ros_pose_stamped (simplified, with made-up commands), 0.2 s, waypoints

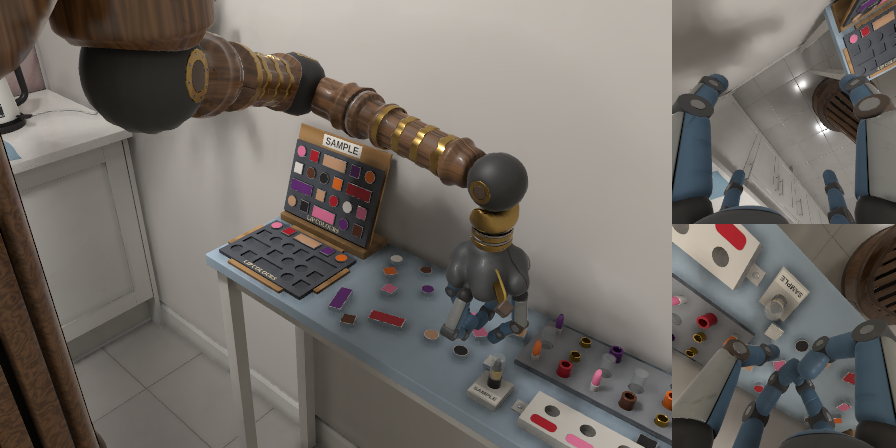R 414 -570 65, 10 -3 -99, 33 94 0, 25, tips 0 -22 179, 34 0 132, 0 22 179, 17 0 149. L 642 257 329, 0 0 -100, 0 -100 0, 195, tips 0 110 179, 110 0 179, 0 -110 179, -110 0 179. Base. Camera -353 -693 709, 76 39 -52, 46 -89 0
right_pose: {position: {x: 0.4142, y: -0.5704, z: 0.0652}, orientation: {x: 0.167, y: 0.985, z: -0.008, w: 0.050}}
right_gripper: {position: 0.0247}
right_thumb: {thumb_x: 0.0000, thumb_y: -0.0222, thumb_z: 0.1786}
right_index: {index_x: 0.0343, index_y: 0.0002, index_z: 0.1321}
right_middle: {middle_x: 0.0001, middle_y: 0.0221, middle_z: 0.1790}
right_ring: {ring_x: 0.0172, ring_y: 0.0000, ring_z: 0.1492}
left_pose: {position: {x: 0.6420, y: 0.2566, z: 0.3287}, orientation: {x: 1.000, y: 0.000, z: -0.001, w: 0.001}}
left_gripper: {position: 0.1954}
left_thumb: {thumb_x: 0.0000, thumb_y: 0.1098, thumb_z: 0.1788}
left_index: {index_x: 0.1099, index_y: 0.0000, index_z: 0.1788}
left_middle: {middle_x: 0.0000, middle_y: -0.1099, middle_z: 0.1788}
left_ring: {ring_x: -0.1098, ring_y: 0.0000, ring_z: 0.1788}
base: {forward: 0.0000, left: 0.0000, turn_left: 0.000}

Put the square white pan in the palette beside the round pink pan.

right_pose: {position: {x: 0.4050, y: -0.5929, z: 0.0601}, orientation: {x: 0.152, y: 0.987, z: -0.010, w: 0.052}}
right_gripper: {position: 0.0245}
right_thumb: {thumb_x: 0.0000, thumb_y: -0.0215, thumb_z: 0.1786}
right_index: {index_x: 0.0347, index_y: 0.0002, index_z: 0.1322}
right_middle: {middle_x: 0.0000, middle_y: 0.0217, middle_z: 0.1782}
right_ring: {ring_x: 0.0171, ring_y: 0.0000, ring_z: 0.1493}
left_pose: {position: {x: 0.6420, y: 0.2564, z: 0.3288}, orientation: {x: 1.000, y: 0.000, z: -0.001, w: 0.000}}
base: {forward: 0.0000, left: 0.0001, turn_left: 0.000}
